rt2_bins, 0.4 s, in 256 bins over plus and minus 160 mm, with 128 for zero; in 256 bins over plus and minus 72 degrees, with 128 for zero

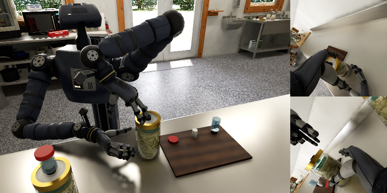R 400 287 90, -28 96 0, 96 28 0, 96, tips 15 -12 123, 21 106 124, 4 106 125, -13 107 122, -28 104 102. L 429 285 207, 0 0 -100, -18 -98 0, 96, tips 15 12 123, 24 -106 124, 6 -106 125, -10 -40 65, -22 -39 59. Camera 937 420 568, -87 -12 -48, -13 99 -2

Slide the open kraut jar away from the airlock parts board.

0 128 129 128 128 128 131 0 128 128 128 128 128 128 128 128 128 128 128 128 128 128 128 128 128 128 128 128 128 0 128 128 128 128 128 128 128 128 128 128 128 128 128 128 128
